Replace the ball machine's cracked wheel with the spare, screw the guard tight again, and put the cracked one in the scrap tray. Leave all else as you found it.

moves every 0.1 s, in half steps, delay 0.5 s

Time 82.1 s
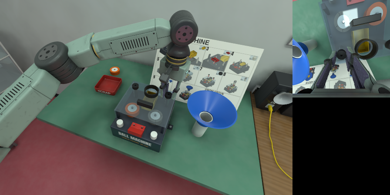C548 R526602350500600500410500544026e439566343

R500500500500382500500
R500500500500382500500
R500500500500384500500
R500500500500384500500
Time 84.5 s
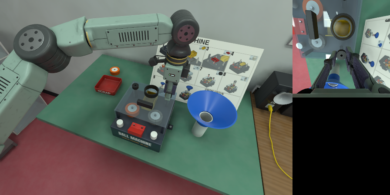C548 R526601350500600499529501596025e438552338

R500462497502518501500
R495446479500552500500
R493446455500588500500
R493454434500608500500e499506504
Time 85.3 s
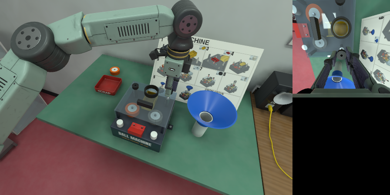C548 R526594349500600500545500589025e438550337

R517538421500614500500
R518548430498610499500
R519556435497612500500e528532498
R520566441499616502500
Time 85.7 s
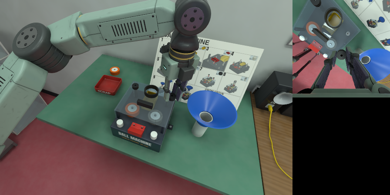C548 R525587333500600501596500529025e438551337

R519570450500614500500
R515574459498612499500
R513578465498612499500
R511584474500612500500
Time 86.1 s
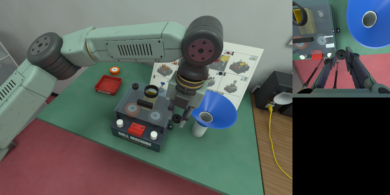C548 R529595316500600500586500448025e444558337

R508582481500606500500
R503574490498586499500
R501560496498560499500
R500540500500532500500
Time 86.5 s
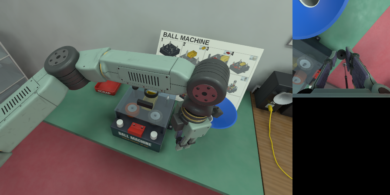C548 R533609305500600500518500402025e450567337

R500522500
R500508500
R500504500500500500511
hold
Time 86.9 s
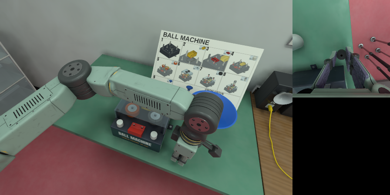C548 R534627300500600500445500416025e453578338

hold
hold
hold
hold
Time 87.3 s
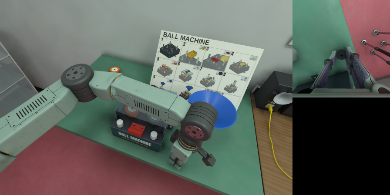C548 R534633300500600500434500425025e453581338

R500482500
R499460502500502500500
R493436503500520500500
R481420506500542500500
R465412514500556500500e471454509
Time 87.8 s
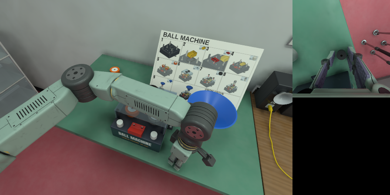C548 R534633300500600500434500425036e453581338

R451408524500564500500e454444516
R443416535500564500500e445454522
R436426545500564500500
R434436558499566502500e433472526
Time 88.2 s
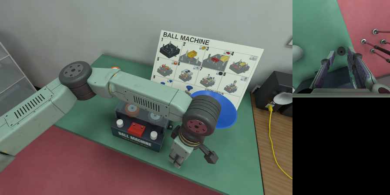C548 R534625300500600500429500429036e453577338

R433446570499568502500e425470525
R437458581500566503500e427480524
R442470589500566503500e427482519
R447482598499566502500e434496520
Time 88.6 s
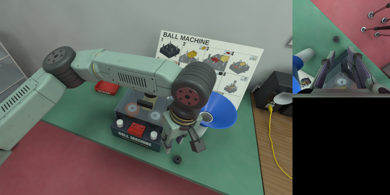C548 R524606305501600500406501467036e444567341

R452488601500566500500e438500517
R460496601502566501500e447496512
R464498602502564501500e461504509
R469500598502562501500e468502507
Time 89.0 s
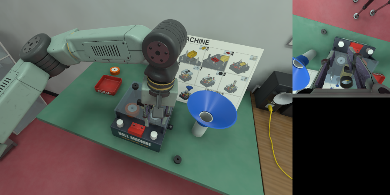C548 R510594319501600500401501515036e429562347

R474500592502556501500e474492501
R481496568502542501500e481492499
R489498539500526500500
R495500521501514498500
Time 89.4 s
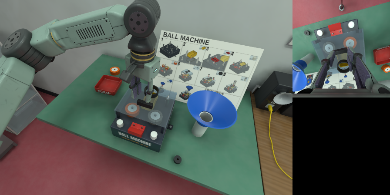C548 R500591341500600500420501560036e415561350

R499500509503506500500
R500498503
hold
hold
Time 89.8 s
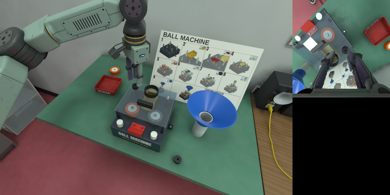C548 R494591359500600499450500586036e409560351

hold
hold
R500518500500514500500
R498536499500528500500
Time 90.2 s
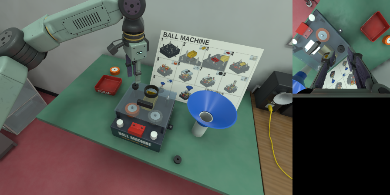C548 R493591362500600500456500590036e409561351

R498546499500526500500
R500546500500518500500
R500536500
R500524500
hold
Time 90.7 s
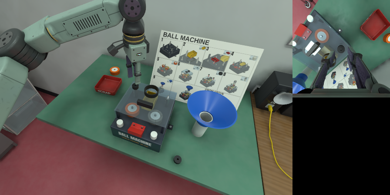C548 R493593362500600500462500593036e409562352

R500502500
R500500500500500500464
hold
hold
